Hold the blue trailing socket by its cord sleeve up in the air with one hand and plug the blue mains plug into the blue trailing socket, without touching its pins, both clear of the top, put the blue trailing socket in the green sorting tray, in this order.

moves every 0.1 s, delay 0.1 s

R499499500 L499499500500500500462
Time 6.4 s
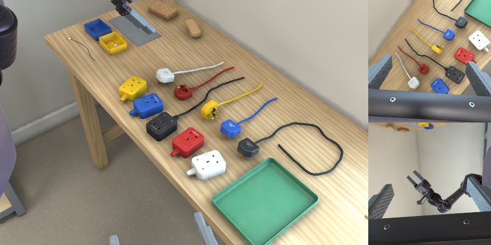C547 R488626313473522594404502472110e433605212 L485613437561578513474536410110e376578452

L499506503499498500500
L499516508498495500500
L499527514496491500500
L499537519494488500500
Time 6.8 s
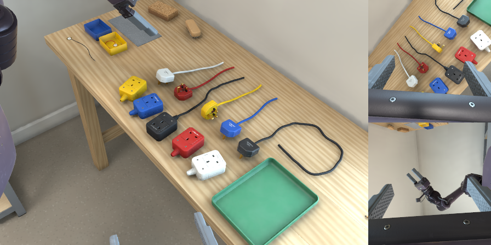C547 R489626313473522594404502472110e433605212 L486618439560579515479533408094e375578452

L497543520494486500500
L494544519494485500500
R498500499 L491545516493485500500
L489545514493485500500
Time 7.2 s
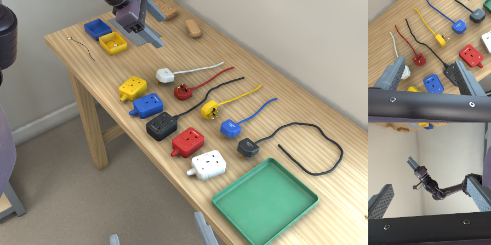C547 R489626313473522594404502472110e433605212 L485637448556581519499524403072e373579451

L487545512494485500500e499503501
L485545510494485500500e499506502
L483545508493486500500
L482545507493486500500
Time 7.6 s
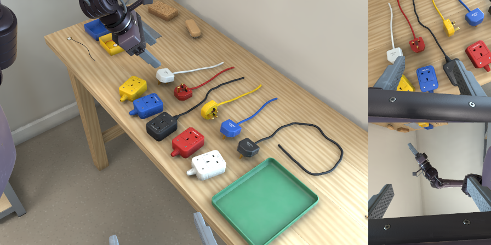C547 R488626313473522594404502472110e433605211 L479658453551583523521514403072e373581451

L481544506494486500500
L481541504494486500500e505506504
L483536503495488500500e503507504
L485530502496490500500e504506504
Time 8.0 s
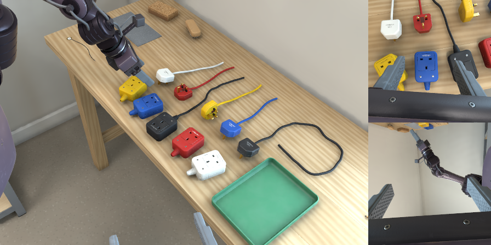C547 R488626313473522594404502472110e433605211 L472677456546585525541505409072e373582452

L488523502496492500500
L491517501497495500500
L494510500499497500500
hold
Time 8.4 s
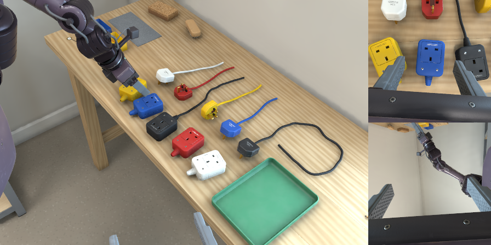C547 R488626313473522594404502472110e433605212 L467687457543587526551500414072e375584453

hold
hold
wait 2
L498498499
hold
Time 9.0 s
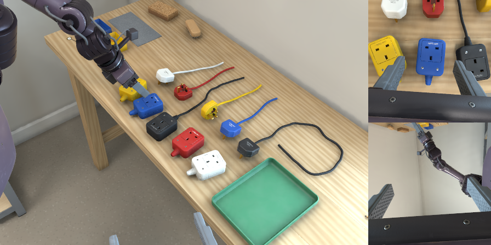C547 R488626313473522594404502472110e433605212 L467687457543587526551500414072e375584453

hold
L500501500
L503508501
L507517502
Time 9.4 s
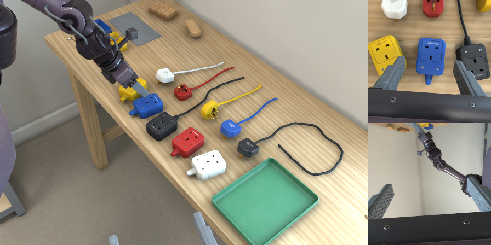C547 R488626313473522594404502472110e433605212 L467687457543587526551500414072e375584453

L511527504500501500500e522514513
L512533505
R499499500 L511531505
L507527504
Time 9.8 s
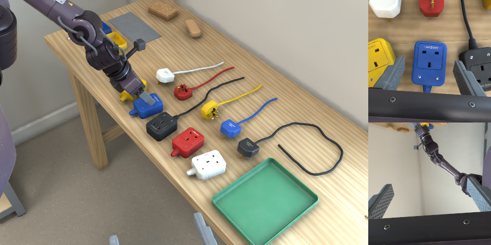C547 R488626313473522594404502472110e433605212 L472698458543587525550500414072e385589459

L504520502
L502513501
L501506501
hold
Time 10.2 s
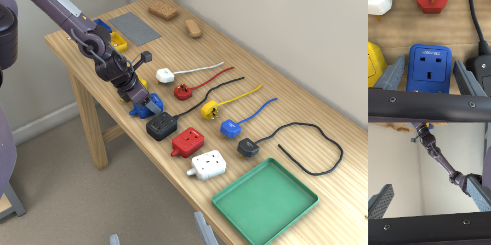C547 R489626313473522594404502472110e433605211 L474708460543587525550500414072e394592462

L499499499
L499499499499500500460
L499499499500500500460
L499499499500500499460
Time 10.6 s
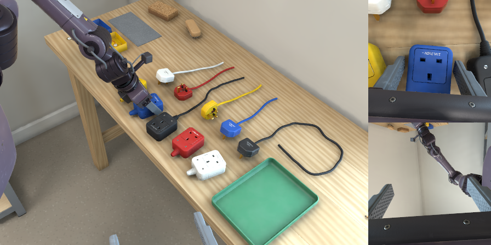C547 R488626313473522594404502472110e433605211 L475709460543587525550500414072e395592462

hold
hold
L499499500500500500460
L499499500500500500490
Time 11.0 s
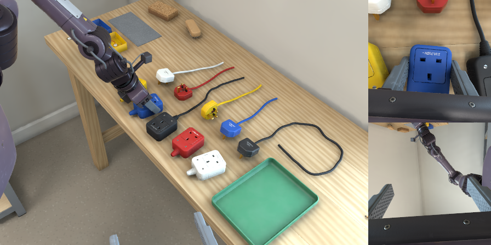C547 R488626313473522594404502472110e433605212 L475709460543587525550499414055e394592462

L499499500500500500490
L499499500500500500490
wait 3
L499499499
hold
hold
R501501505504501498460 L500487498e492500498
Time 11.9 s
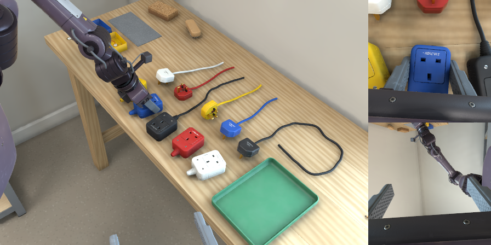C547 R488626313473522594404502472110e433605212 L475709460543587525550499414054e394592462

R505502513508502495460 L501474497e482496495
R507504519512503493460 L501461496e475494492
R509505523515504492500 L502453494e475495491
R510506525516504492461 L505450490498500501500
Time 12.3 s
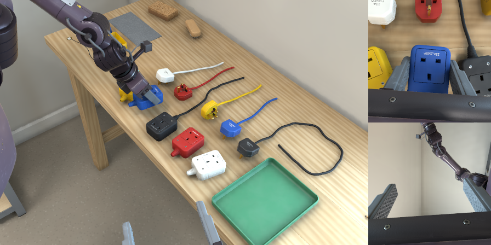C547 R491627320477511597404513476092e434610213 L475696459543587524550499413054e387590460

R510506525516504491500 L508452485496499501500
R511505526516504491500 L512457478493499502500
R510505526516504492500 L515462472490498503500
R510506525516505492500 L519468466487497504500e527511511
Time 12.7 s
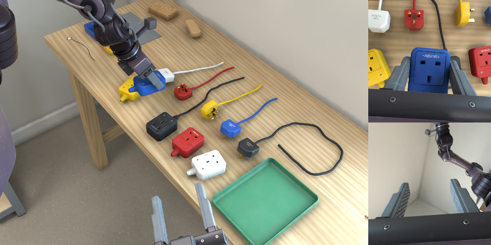C547 R496630331482490598406530486060e438622219 L480676451541589518551493414054e382589458

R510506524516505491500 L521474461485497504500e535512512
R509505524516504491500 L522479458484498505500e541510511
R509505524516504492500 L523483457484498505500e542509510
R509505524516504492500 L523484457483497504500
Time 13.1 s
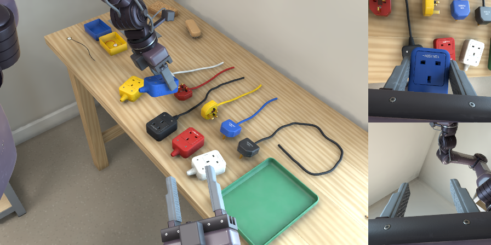C547 R501633343485468594410544501060e442634229 L489666434535594498555478420054e394593462

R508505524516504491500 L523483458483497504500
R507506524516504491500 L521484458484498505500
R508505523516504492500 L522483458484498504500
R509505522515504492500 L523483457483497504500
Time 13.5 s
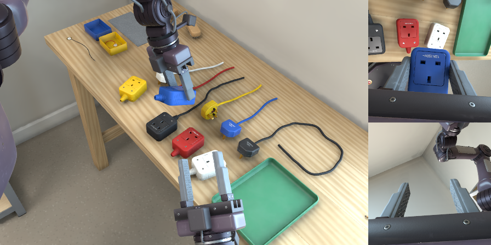C547 R506635354485448584417553518060e447645246 L499660416528593476561463429054e411596464

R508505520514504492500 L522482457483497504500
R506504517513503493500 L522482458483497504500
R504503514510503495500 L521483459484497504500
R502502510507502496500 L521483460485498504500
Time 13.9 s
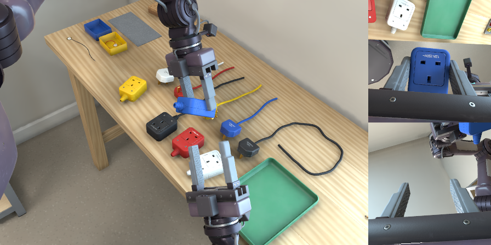C547 R510638362482434573425557533060e450650266 L510652398524586454567451444054e425597463

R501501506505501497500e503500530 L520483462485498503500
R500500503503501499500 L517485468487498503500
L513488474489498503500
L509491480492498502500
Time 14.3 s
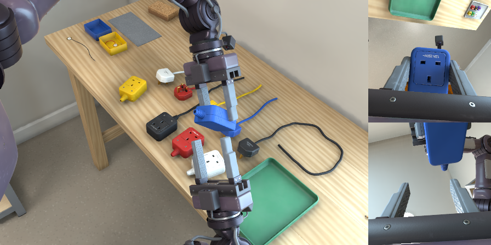C547 R511639365482430569427557538060e450651277 L519646383521576438571445457054e436598460

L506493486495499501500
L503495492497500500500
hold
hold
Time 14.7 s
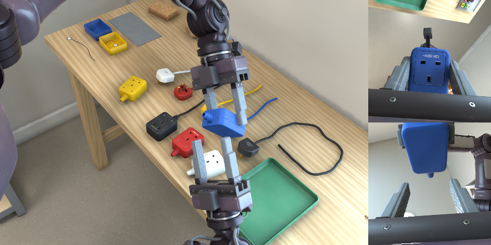C547 R511639365482430569427557539060e450651277 L522644378520572433573443461054e440599459

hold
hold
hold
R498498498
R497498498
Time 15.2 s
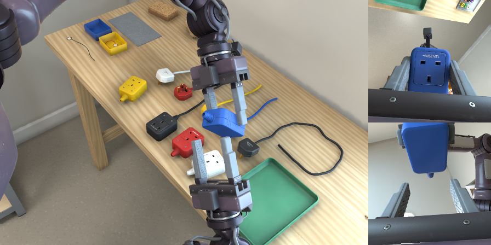C547 R511639365482430569427557539060e450651277 L522644378521572433573443461054e439599459

R497498498
hold
hold
R496493505500500500472
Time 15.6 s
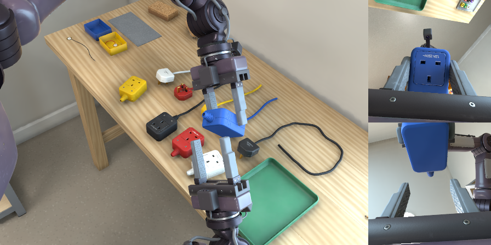C547 R510638365482430569427557539060e450651276 L522644378521572433573443461054e439599459

R494486512
R493480518500500499500
R492477521
R492476521
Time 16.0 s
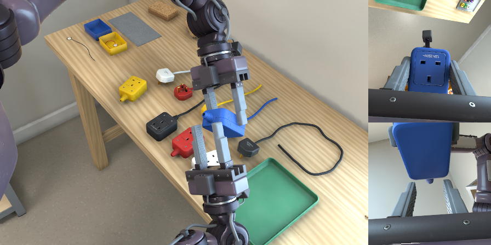C547 R508632371481430569428557538033e451650277 L522644378521572433573443461054e439599459

R493479519
R494483516
R496487513
R497490509
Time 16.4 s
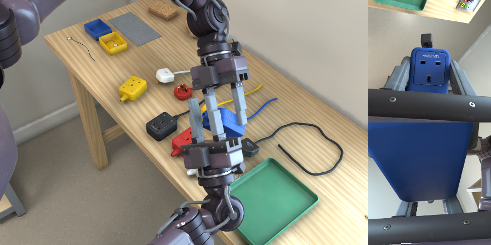C547 R506624380481430569428557538032e453648279 L522644378521572433573443461054e439599459

R497493506
R497496503
R497497501
hold
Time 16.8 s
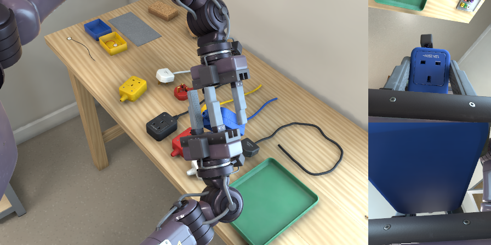C547 R506622382482430569428557539032e454647280 L522644379520572433572443461054e439599459

R497497500501499500468
hold
R497498500
hold
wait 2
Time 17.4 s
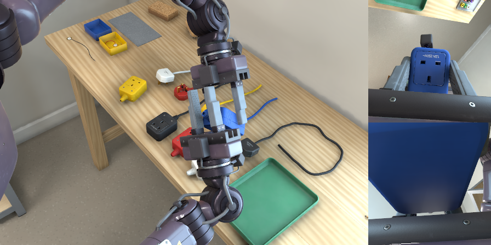C547 R506622382482430569428557539023e454647280 L522644379520572433573443461054e439599459

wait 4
L498499499
hold
hold
hold
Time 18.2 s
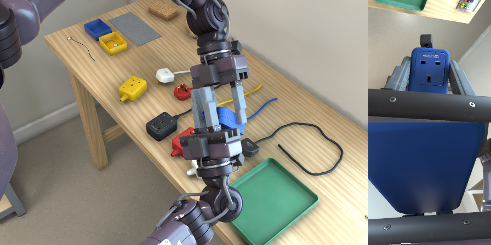C547 R506622382482430569428557539013e454647280 L521644379521572433573443461053e439599459

R498498499 L499499499
hold
hold
hold
hold
L498499499500500500519
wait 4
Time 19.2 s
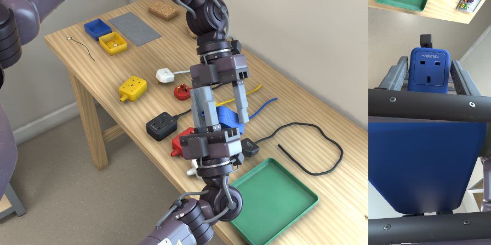C547 R506622382481430569427557538013e454647281 L521644379521572433573443461070e439599459

hold
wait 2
L502497509
L506495521501500500500
L508498534506500499500
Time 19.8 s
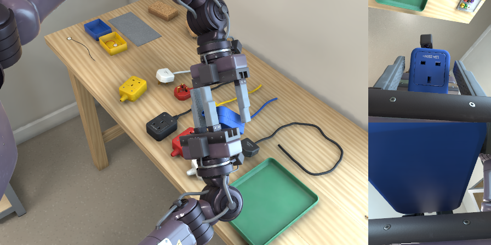C547 R506622382481430569427557538014e454647281 L522643380520572433573443461072e439599459

L506504540511500498500
L503511535515500498500
L500516528518500498500
L499519522519500498500
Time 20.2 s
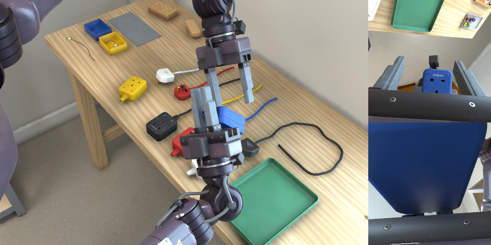C547 R506622383481430569427557538014e454647281 L525645396522580444572448454072e439598459

L498519519519499498491
L498519518518499498500
L497519518518500498500
L497519518518500498500
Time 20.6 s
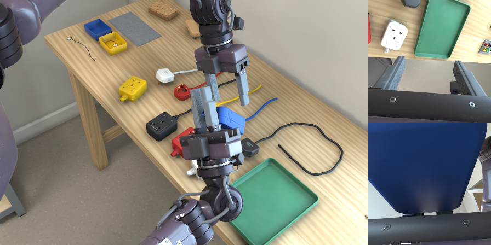C547 R506622382481430569427557538014e454647281 L525654406525592468571460441072e441598458

L498519518518500497500
L498519518518500497500
L497519519518500498500
L498521519518500498500
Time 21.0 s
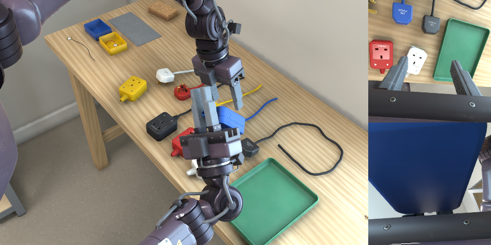C547 R506622382481430569427557538014e454647281 L525663414528596494569475432063e443599457

L499523519518500498500
L499527519518500498500e512503494
L500530518516500498500
L502529515511499498500
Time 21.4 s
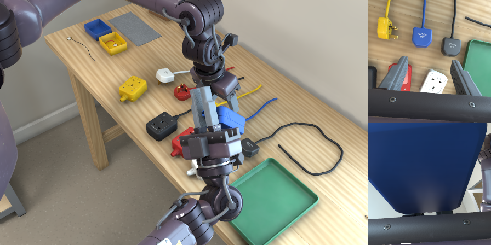C547 R506622382481430569427557538014e454647281 L524674423530593520569493428063e447601455

L502528510507500499500
L502522506504500499500
L501515502
L500507500
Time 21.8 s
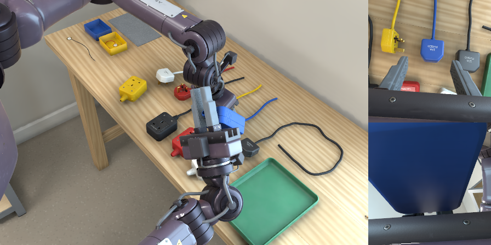C547 R506622382481430569427557538014e454647281 L526686428532590531569501428063e450604453

hold
hold
hold
hold
L501506501
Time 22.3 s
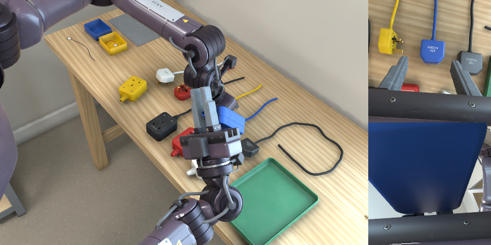C547 R506622382481430569427557538014e454647281 L526688429532589531569500428063e450604453

L505514502
L507522503499501500500
L509525504
L507525504
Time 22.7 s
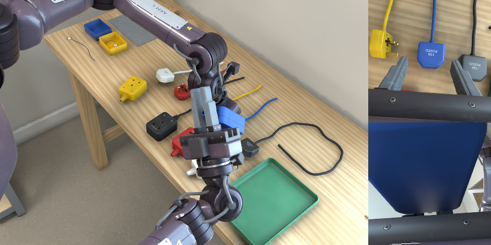C547 R506622382481430569427557538014e454647281 L529696430532590530569500427063e451606452

L505521503
L503515502
L501510502
L500505501
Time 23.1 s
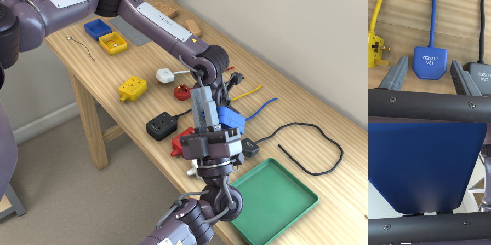C547 R506622382481430569427557538014e454647281 L532705432532590530569500427063e453609450

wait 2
L499498499500500500460
L499498499500500500460
L499498499500500500460
hold
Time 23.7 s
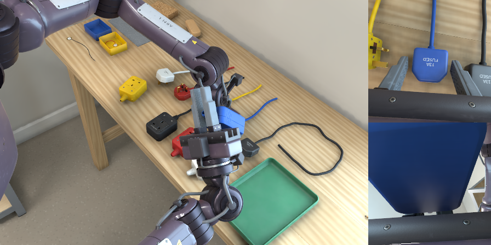C547 R506622382481430569427557538014e454647281 L532706432532590530569500427063e454610450

hold
L499499499500500499460
L499499499500500499490
L498499499501500500490
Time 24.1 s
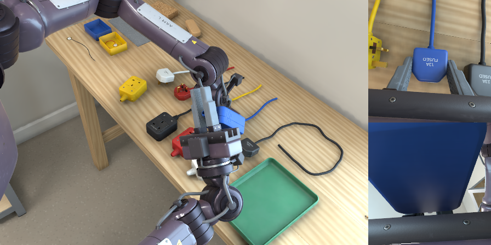C547 R506622382481430569427557538014e454647281 L532706432533590530569499427049e453610450

L498499499501500500490
L499499499500500500500
hold
hold
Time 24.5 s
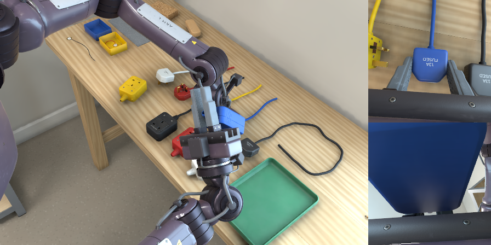C547 R506622382481430569427557538014e454647281 L532706432532590530569500427049e453610450

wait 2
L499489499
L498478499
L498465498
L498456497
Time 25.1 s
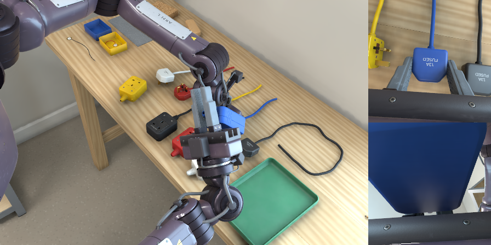C547 R506622382481430569427557538014e454647281 L532702432533590530569500427049e453609451

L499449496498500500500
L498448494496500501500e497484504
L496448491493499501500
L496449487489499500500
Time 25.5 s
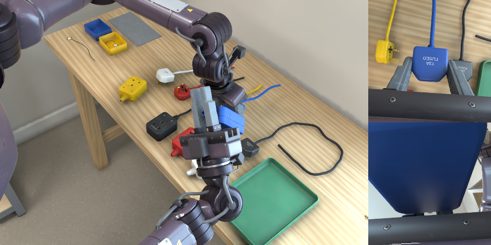C547 R506622382481430569427557538014e454647281 L531681430533591527568497427049e450603453

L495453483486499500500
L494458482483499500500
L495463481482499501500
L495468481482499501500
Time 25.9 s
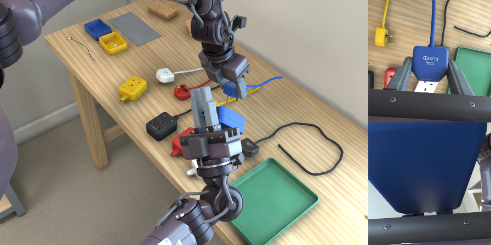C547 R506622382481430569427557538014e454647281 L530661424532594509569483430049e445598456

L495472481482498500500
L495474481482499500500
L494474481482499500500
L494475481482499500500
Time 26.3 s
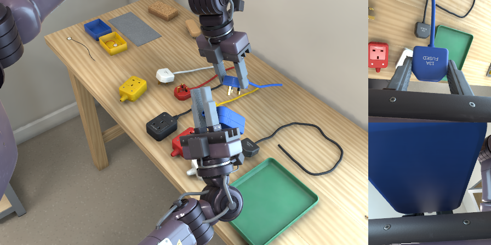C547 R506622382481430569427557538014e454647281 L528649416532593484571465439049e441597458

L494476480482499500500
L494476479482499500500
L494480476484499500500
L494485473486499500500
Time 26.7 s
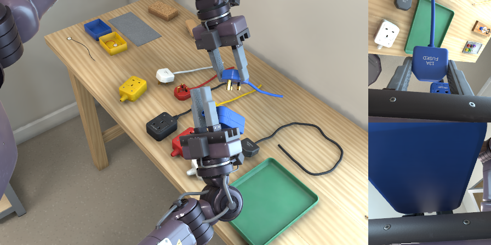C547 R506622382481430569427557538014e454647281 L526638408532586460572450452049e436596460

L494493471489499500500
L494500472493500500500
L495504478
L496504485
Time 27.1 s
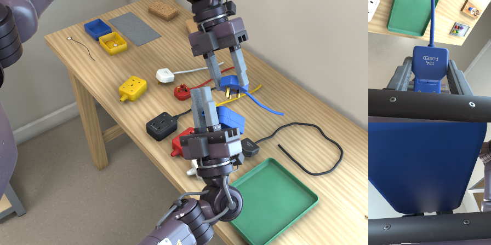C547 R506622382481430569427557538014e454647281 L524635396532578446573443461049e434597461

L497502492
hold
hold
hold
L498500496
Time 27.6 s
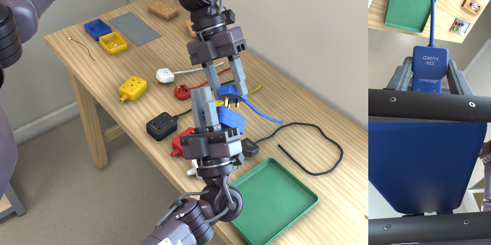C547 R506622382481430569427557538014e454647281 L523637392532578446573443461049e434597461

L497501494
L497501494500499499500
L498501495
L498500496
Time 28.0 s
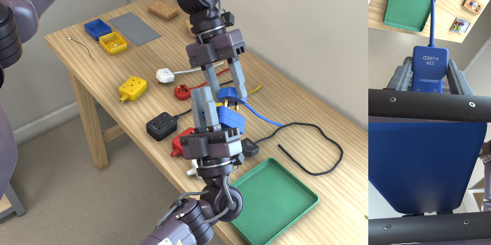C547 R506622382481430569427557538014e454647281 L523637390533578446573443462049e434597461

L498500496
L498500495
L498501495500501500500
L498501494
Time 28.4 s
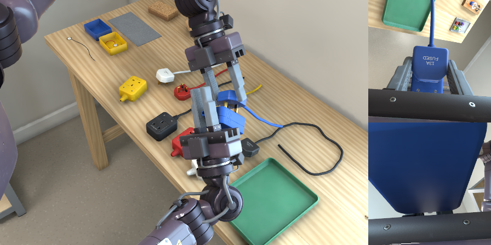C547 R506622382481430569427557538014e454647281 L522638389533577446573443462049e434597461

L497502493499501501500
L497503491497502501500
L498503491497502501500
L498502493498502501500
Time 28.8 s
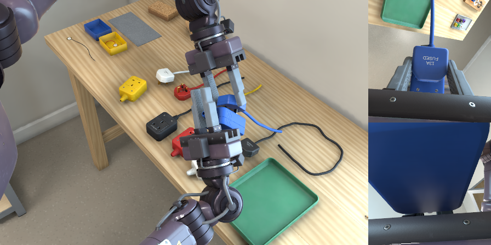C547 R506622382482430569427557539014e454647280 L522639387532577444573443462049e435598460

hold
hold
hold
hold
R496495502505496497500 L497500496501500499500
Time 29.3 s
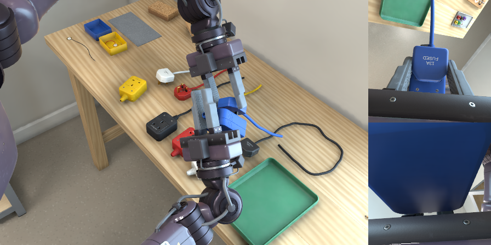C547 R506622382483431570427557539015e454647279 L522640386530576443573443462049e435598460

R496494503507494496500 L497500495502499499500
R496493503507494496500 L497501494500500500500
R496493503507495496500 L496502490
R495493503507495496500 L495504487498502501500
